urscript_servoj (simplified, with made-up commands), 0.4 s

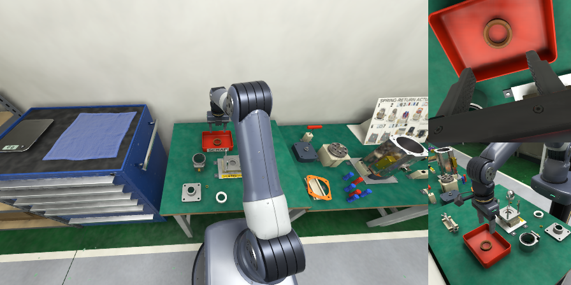R joints -10 56 59 0 65 10, 631 98 127, 1 0 -100, 0 -100 0, 64. Torso joints 532. Base. Head -3 50. Camera 19 150 753, 64 -3 -77, -5 -100 0
servoj([-0.1697, 0.9691, 1.0274, -0.0019, 1.1387, 0.1694])
rq_move(106)
set_torso([0.532])
set_base([0.000, 0.000, 0.0000])
set_head([-0.0517, 0.8719])

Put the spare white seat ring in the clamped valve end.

servoj([-0.1954, 0.7084, 1.3059, -0.0019, 1.1252, 0.1953])
set_base([0.000, 0.000, 0.0001])
set_head([-0.0500, 0.8704])
